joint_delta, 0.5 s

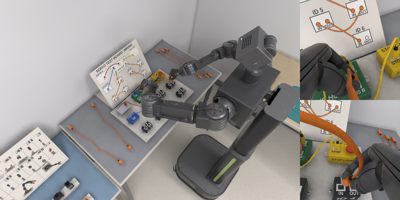R joints 52 37 -82 110 18 -72 114, 509 -69 886, 12 38 -92, 90 -42 -6, 0, tips -2 38 100, 17 42 104, 6 38 53, -8 36 47, -18 35 43. L joints 77 25 -116 76 40 -24 104, 606 45 852, -3 -45 -89, -100 -4 5, 2, tips 12 -28 104, 13 -47 106, 5 -37 53, -8 -36 47, -18 -35 43. Torso joints 788. Base. Camera -21 725 2067, 37 -40 -84, -75 -66 -2

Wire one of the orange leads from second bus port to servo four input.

Rt516514496i500487493m500500500r500499501l500500500 L475505538513454444548498t503480492i504520491m500500501r500500500l500500500 B500500500
